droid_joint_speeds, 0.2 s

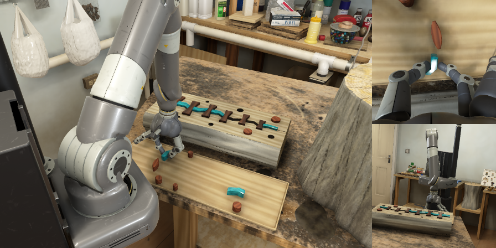R joints -29 38 14 122 -22 24 -67, 379 309 34, -3 5 -100, -45 89 6, 17, tips 0 -21 176, 30 125 157, 0 19 178, -30 122 160. Torso joints 843. Base. Camera -34 -510 794, 43 70 -57, 85 -52 0

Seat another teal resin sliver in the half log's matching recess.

[0.01, -0.01, 0.01, -0.01, 0.00, 0.02, -0.02, 0.94, 0.000, 0.013, 0.000, 0.000, 0.000, 0.000, 0.000, -0.011, 0.000, 0.000, 0.000, 0.000, 0.000, 0.000, 0.000, 0.00]
